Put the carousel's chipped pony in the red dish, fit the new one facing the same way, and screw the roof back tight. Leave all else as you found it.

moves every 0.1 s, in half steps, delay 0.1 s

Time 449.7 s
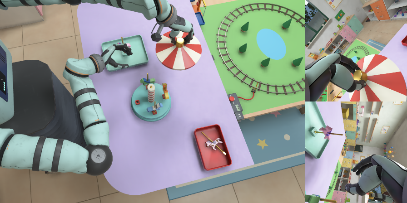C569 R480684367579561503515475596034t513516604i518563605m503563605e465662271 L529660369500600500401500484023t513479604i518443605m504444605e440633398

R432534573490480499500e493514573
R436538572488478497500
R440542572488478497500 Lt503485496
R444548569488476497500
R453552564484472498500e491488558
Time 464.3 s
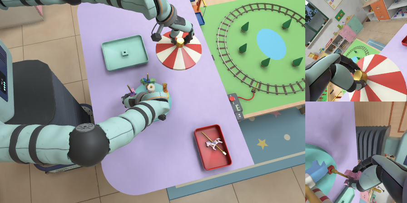C569 R486707337499573569405520478010t513527604i518549605m503550605e468623274 L529660369500600500401500484023t513479604i518443605m504444605e440633398

R504500498505500507500
hold
hold
hold
R496490500
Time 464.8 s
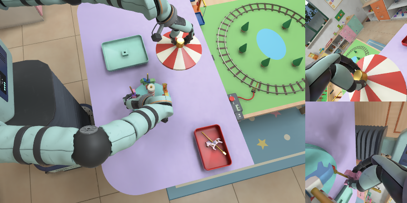C569 R487708336495570571404516478010t513527604i518549605m503550605e469626274 L529660369500600500401500484023t513479604i518443605m504444605e440633398

R496484500
R498484498498500496500
R498488498495500493500
R498492498493502491500
R498494498493502489500
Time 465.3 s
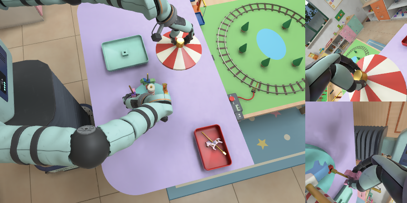C569 R488705336497571570404518478010t513527604i518549605m503550605e468623273 L529660369500600500401500484023t513479604i518443605m504444605e440633398

hold
hold
hold
R496502500502500502500
R496506502507498505500
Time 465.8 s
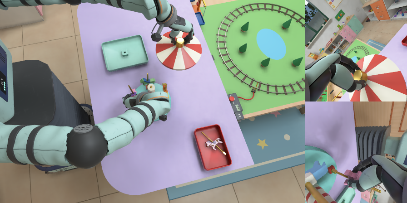C569 R488705336501573568405522478010t513527604i518549605m503550605e468621273 L529660369500600500401500484023t513479604i518443605m504444605e440633398

R495504505
R495502505
R492502503
R490500503
R490500503
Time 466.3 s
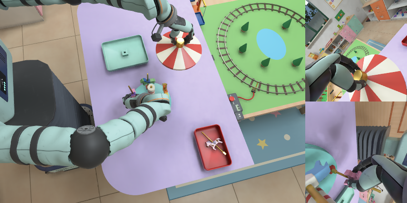C569 R487707337499571570405520478010t513527604i518549605m503550605e469624273 L529660369500600500401500484023t513479604i518443605m504444605e440633398

R492500503500500502500
R498500500505500507500
R505500495507500511500
R503500496505500507500
hold
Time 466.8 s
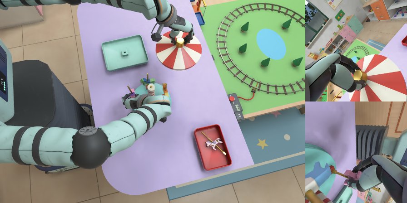C569 R487708337496569572404516479010t513527604i518549605m503550605e469627273 L529660369500600500401500484023t513479604i518443605m504444605e440633398

hold
hold
R500496500503500506500 Lt500485496i499510497
R506496497508500513500
R507500495510500519500
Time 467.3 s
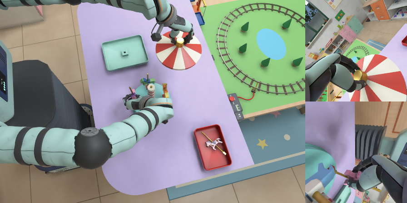C569 R487708336493567574403512479010t513527604i518549605m503550605e469629273 L529660369500600500401500484023t513479604i518443605m504444605e440633398

R509504495511500521500
R509506495510500519500
R506506497508500513500t501508497i499496499
R500502498t500503500i500499500m500499500
R496498499502500502500t500499500i500501500m500501500
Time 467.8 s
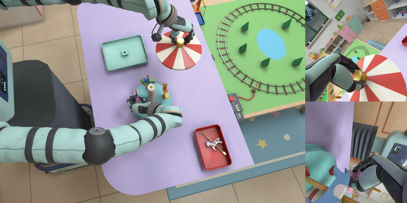C569 R490710335482559579402498479010t513527604i518550605m503550605e469640276 L529661369500600500401500484023t512479604i518443605m504444605e440633398

Rt500498500m500502500
Rt500498500i500502500m500502500
Rt500498500i500502500m500503500
Rt500497500i500503500m500503500
Ri500504500m500504500
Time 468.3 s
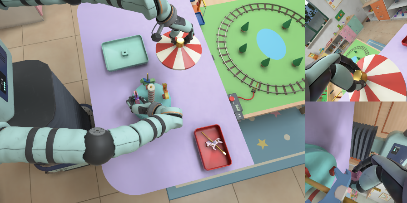C569 R490710335482558579402498479016t513524604i518552605m503553605e469641276 L529660369500600500401500484023t512479604i518443605m504444605e440633398

Ri500504500 Lt502485496
hold
Rm500501500
hold
hold
R500486486i499501500
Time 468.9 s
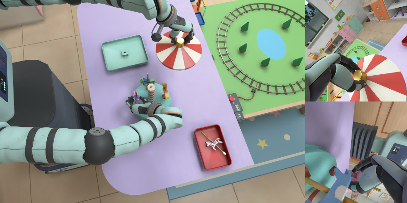C569 R490710335482558579402498479022t513522604i518556605m503557605e469641276 L529660369500600500401500484023t513479604i518443605m504444605e440633398

R504472467
R505464457
R505464455498502500500
R504472465499508504500
R499480478499518510500
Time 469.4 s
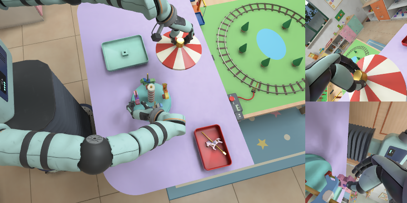C569 R492704326483559579402498480022t513522604i517557605m503557605e469636269 L529660369500600500401500484023t513479604i518443605m504444605e440633398

R496492484498526514500e497498476
R495500489498530516500
R495504491498532516500
R493508491498532516500
R491512493498532516500
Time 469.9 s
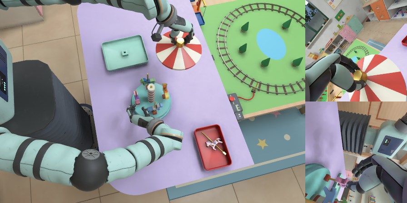C569 R493703322495558581401485504022t513522604i517557605m503557605e467634260 L529660369500600500401500484023t513479604i518443605m504444605e440633398

R491514493498532518500
R491514493498532516500
R491516495498532516500
R492518497498532516500
R492518497498532516500e494510483
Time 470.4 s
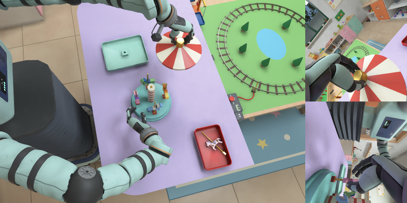C569 R492708319510560579411470534022t513522604i517557605m503557605e465636251 L529660369500600500401500484023t513479604i518443605m504444605e440633398

R494516497498532516500e494508485
R494516499498532516500e492510483
R494516499498532516500e492512483
R494516499498532516500 L492496499500502500500
R494516503498532516500 L485498492500508500500
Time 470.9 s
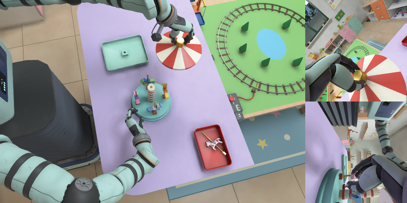C569 R491713318523564573431458559022t513522604i517557605m503557605e462637245 L529660369500600500401500484023t513479604i518443605m504444605e440633398

R497514504498532516500 L477500481500516500500
R497512506498532516500 L459506459500522500500
R499512508498532516500 L440516439500524500500
R501514512500528514500 L433522430500522502500
R504516516499524510500 L433524430498520502500
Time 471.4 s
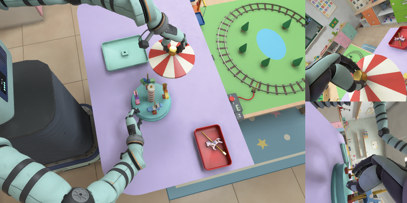C569 R492719319533571563461450577022t513522604i517557605m503557605e459641240 L521663359500600500400500499023t513479604i518443605m504444605e439639403

R504520516499514506500 L435530429498522502500e496526502
R503520512 L438536435500524502500
R501518508 L454532453500522502500
R499516504 L473526473498518502500
R498508502 L486514488
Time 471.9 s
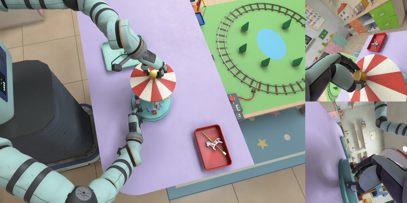C569 R493725322536573559472449581022t513522604i517557605m503557605e460646242 L505672342500600501402500520023t513479604i518443605m504444605e438647404

Ri501498500 Lt503485496
R498504502
Ri501497500
Ri502496500 L498496502
hold
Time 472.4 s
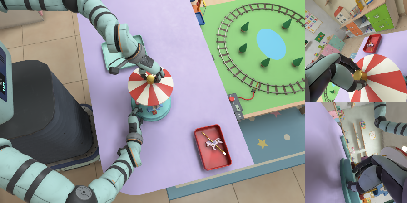C569 R493725322536572559472448581024t513522604i517560605m503557605e459647242 L504674340499600500403499524023t514479604i518443605m504444605e438648404

Ri502495500 L498496502
L500496502
Ri502494500
hold
hold
Ri501494499
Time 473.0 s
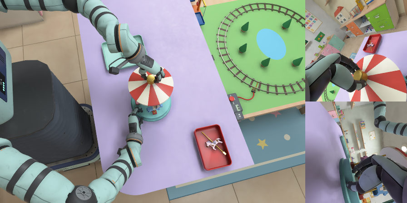C569 R493725322536572559472447580023t513522604i518559606m503557605e459647242 L504674340499600500403499524023t514479604i518443605m504444605e438648404

R497508504 Lt500485496
Ri501493498
R498510502
hold
hold
Ri501492499
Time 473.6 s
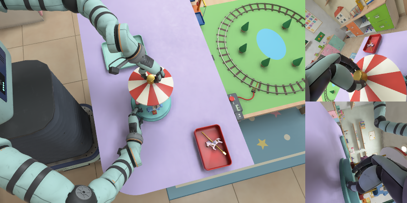C569 R493725322536572560472447580023t513522604i518559605m503557605e460647242 L504674340499600500403499524023t513479604i518443605m504444605e438648404

L500498502
R496510502i501491498 L500502502502502500500
L500504502
L500504502500500500500
L500506502
Ri501490498 L498506502
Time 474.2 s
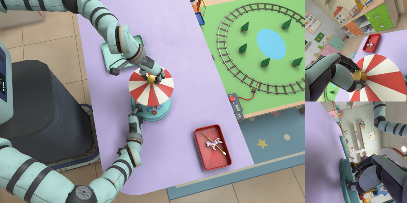C569 R493725322536572560472447580023t513522604i518559605m503557605e459648242 L504676340499600501403499524023t513479604i518443605m504444605e438649403

L498504502
L498502502
L498500502500522500500
Ri501489498 L498498502500564500500
R496512502 L498498502498592500500
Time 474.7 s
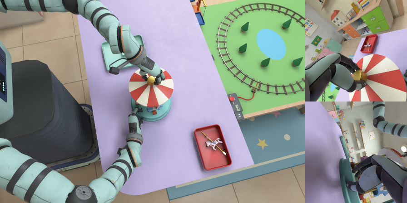C569 R493725322536572560472447580023t513522604i518559605m503557605e459648242 L504677340499600501407498537023t514479604i518443605m504444605e438650404

L498498502498600502500
Ri501489498 L500498502498602502500
L500498500498602500500
Ri501488498 L498498500498578500500
R498510502i501488497 L498498500498536500500
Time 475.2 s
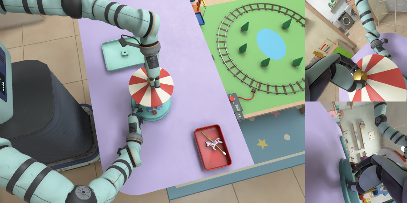C569 R493725322536572560472447580023t513522604i518558606m503557605e459648242 L504677340499600501474499596023t514479604i518443605m504445605e439649398

L498498500500510500500
Ri501488497
Ri501488497
R498512500 Lt500492498i500505499m500502499
Lt500499500i500500501m500500501
Lt500501500i500499500m500499500
Lt500501500i500498500m500498500
Lt500502499i500498499m500498499
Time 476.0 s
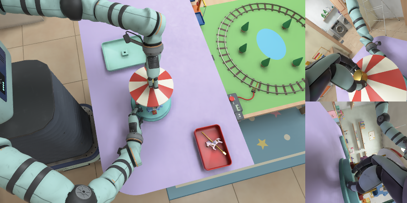C569 R493725322536572560472447580022t513522604i518557606m503557605e460648242 L504677340499600501483499598025t514481605i518442606m503444605e439647394

Lt500502500i500497500m500497500
Lt500509500i500492500m500491500
Lt499511500i500488500m500487500
Ri500487496 Li500491500m500489500
hold
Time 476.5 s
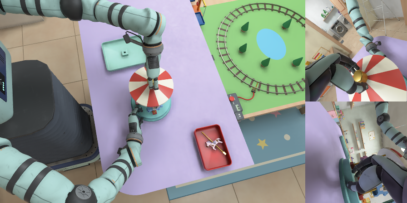C569 R493725322536572560472447580023t513522604i518558606m503557605e460648242 L504677340499600501483499598041t514488604i518434605m503435605e439647394

Li500498500
hold
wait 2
L498502502t500504500i500495500m500495500
L496508502498498498500t500510500i500490500m500489500
L488510503t500515500i500485500m500484501
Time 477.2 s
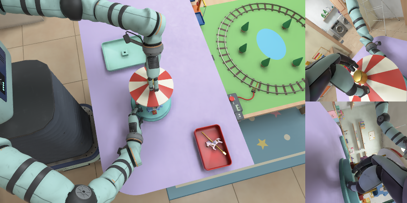C569 R493725322536572560472447580023t513522604i518558605m503557605e460648242 L504678340499600501483499598053t513494604i518428605m503428605e439647394

L474512505500500498500t500514499i500487499m500486500
L464516504m500491500
Ri500486497 L458520505
L456516520498498502500
L455506544498494502500
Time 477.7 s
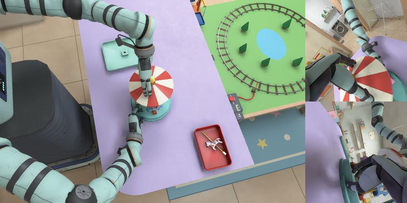C569 R493725322536572560472447580023t513522604i518558605m503557605e460648242 L497682341501600500482500598081t513510603i518412604m503410605e437656403

L464502567500490502500
L488500580502490502500m500508502
L517502574502490502500m498511503
Ri500486496 L544504559502488504500m497513503
L561508539504486503500m494512503
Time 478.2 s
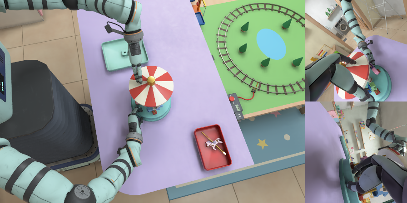C569 R493725322536572560472447580022t513522604i518557606m503557605e460648243 L491682356502600498475502597081t513511603i518412605m510404603e431661419

L569510520504488501500m495508502
L564510496504488501500m496507502
R500514498i501488496 L559508469504488501500m496505502
L539510443506488501500m499497500
R500512498 L513508428506490499500i501499500m501494499
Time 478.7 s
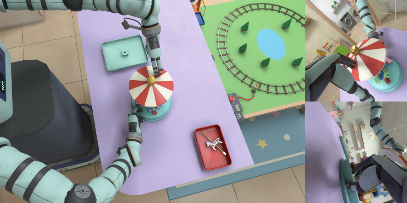C569 R493725323536572560472447580022t513522604i517556605m503557605e460648242 L507682359500600497465502594081t513510603i517411604m502417606e436654408

L486508431504490500500m502494499
L457508445504490500500
Ri500487496 L439506461504490500500i502503501m502500500
L432504474502490502500
L429502495500492502500i502504502m502506501
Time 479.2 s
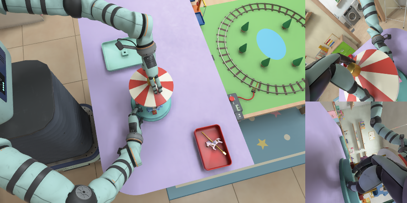C569 R493725322536572560472447580023t513522604i518558605m503557605e460648242 L502683342501600499456501590081t513511603i517408603m502405604e436657406

L430502521502492504500i501503501m502508502
Ri500486496 L445502547502490504500i500501500m501509502
R498512500 L470502566500490504500i499499500m499511503
L501502570502490504500m498512503
L530504563502488504500m496512503
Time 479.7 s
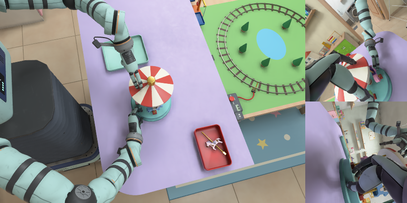C569 R493725322536572560472447580023t513522604i517558605m503557605e460648243 L486682349502600499448502586081t513510603i519412604m509405604e429662422

R500514498 L550508548502488504500
Ri501487497 L558508533504488503500m497504501
L562508513504488503500m497502501
L565508488502490502500m496500501
L555510459502490502500m499495499
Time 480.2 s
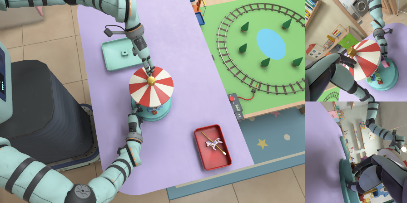C569 R493725323536572560472447580022t513522604i517557605m503557605e460648243 L498682360501600499440501580081t513510603i518411604m504417606e430659422

R500514498i502487497 L537510437504488501500m500494499
L507508429504490501500m502496499
R498512500i501487497 L478506432504490500500i501502501m502498500
R496512500 L457506443502490500500m502501500e498516486
R496510500 L442504455502492502500i502504502m502504501e496518497
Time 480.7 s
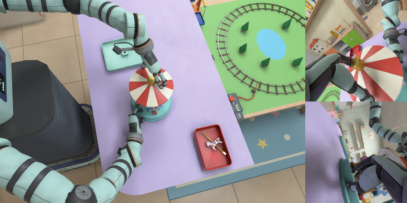C569 R493725322536572560472447580023t513522604i518558606m503557605e460648242 L504683345501600499432501573081t513511603i517408603m502407604e435657409

L433502476502490502500m502506501
Ri500486496 L428502501502490502500i501504501m501508502
L435502528502490504500i500501500m500510502
L454502552500490504500i499499500m499512503
L480502567500490504500m498513503
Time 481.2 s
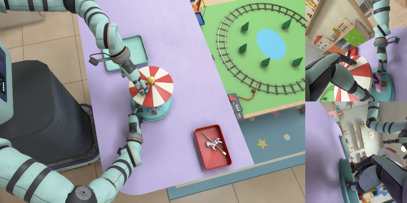C569 R493725322536572560472447580022t513522604i518557606m503557605e460648242 L487683340502600499426502567081t513511603i519413605m508403603e432661416

R498512500 L511504569502488504500m496512503
L534506560503488506500i499499500m496508502
R498514498 L546508549503488506500i500499500m496504502
Ri500488496 L556508531502488504500m496502501
L566508510504488503500m496500501
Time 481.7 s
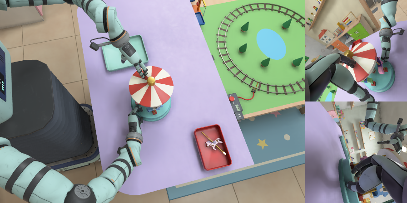C569 R493725323536572560472447580022t513522604i518556605m503557605e460648242 L489683356501600499420502560081t513510603i518411604m505416606e427661426

L566510480504490503500m500495499
Ri500489497 L554508449502490502500m501494499
Ri500490497 L528506432502488500500m502495499
L497506428502490500500i501503501m503498499
Ri500489497 L475504430502490502500
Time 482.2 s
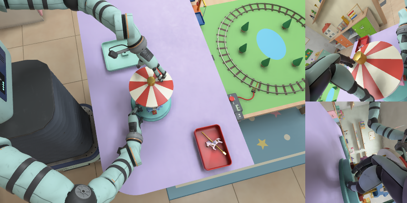C569 R493725323536572560472447580022t513522604i518557605m503557605e460648242 L503683349501600499414501551081t513511603i517408603m502409605e434658413

R498510500 L460504438502490502500i501505502
L446504454502492502500i501505502m501506501
L433502478500492502500m501508502
R498512500 L430500507500490504500m500510503e489518524
L438500536500488504500i500499500m499512503
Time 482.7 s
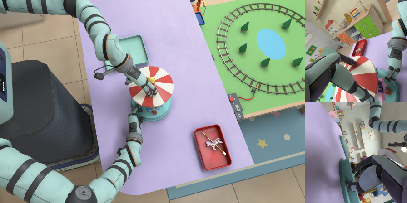C569 R493725322536572560472447580023t513522604i518558605m503557605e460648242 L491684334502600499410502543081t513511603i518412605m506403603e435659408

Ri501487497 L461502557500488504500i500498499m498513503
L490504568502488504500m496512503
L514506567503488506500m495508502
L530508561503490506500m497505502
L544502547502490504500m497502501
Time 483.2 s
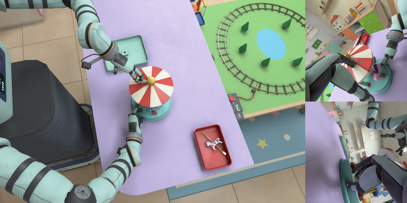C569 R493725322536572560472447580022t513522604i518557605m503557605e460648242 L483683348502600499406502534081t513510603i518414605m505415606e430661420

L560490527500488504500m498500501
L568486498500488504500i500494498m500495499
L565490468502490502500i500495499m501494499
L552502447502492498500m501495499
L536516435i500499500m501497499
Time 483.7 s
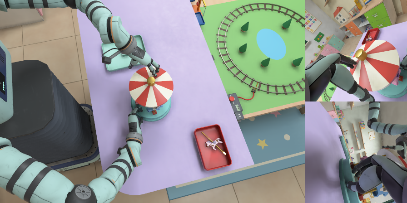C569 R493725322536572560472447580022t513522604i518557605m503557605e459648242 L498682351499600500403499525081t513510603i518412605m503414606e434657415

R498512500 L521520445
Ri500487497 L509520473
L501518494500522500500
L500516500500564504500
L500514502500592504500
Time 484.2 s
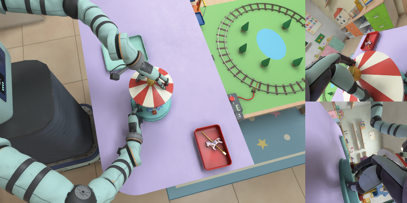C569 R493725322536572560472447580022t513522604i518557605m503557605e460648242 L504685340502600500404502530081t512511603i517410604m502408604e436657404

L500512502500600504500i501503501m502506502
Ri500489497 L500512502502602504500t499497501
L500510500502604502500t498496501i502505502m503508503
L498510500500582502500i502505502m504510503
Ri501488497 L496512500500540502500t498495502i503505502
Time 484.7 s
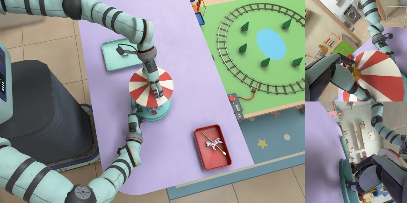C569 R493725322536572560472447580022t513522604i517557606m503557605e460648242 L504685340501600500465501594081t514514602i516409603m502406604e437655400

Lt497493502m503510502
Li502504501
Lt496491503m503510502
R498506500 L499502506t496490503m503511502
R498494500 L499486508
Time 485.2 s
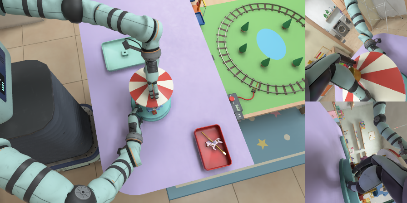C569 R493725322536572560472447580023t513522604i517557606m503557605e460648242 L504685340501600498481502598081t514514602i518412604m503408605e438653396

R493478491t500494501i501494498m500506500 L497466510t498491503i501502501m502510502
R483462476t500488501i501503499m500511500 L496446515t500496501i500499500m500507501
R472454465t500489500i501514501 L490436519t502503499i499495498m499497499
R464454456i500516502e477456462 L487436524t502505498i499495498m498493498
R466456452i499511501 L489444526t502505499
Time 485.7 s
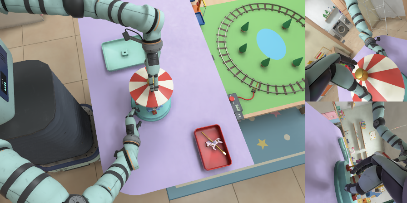C569 R490719317536573558472449581035t512513605i519556604m503566605e456641236 L504675343500600500481500598077t511506605i519415606m506418607e439648399

R468460450i499506500 L493458525m499495499
R470466453 L496472519m499498500
R475474463 L497488508
R483484476
R491490491 L496498502
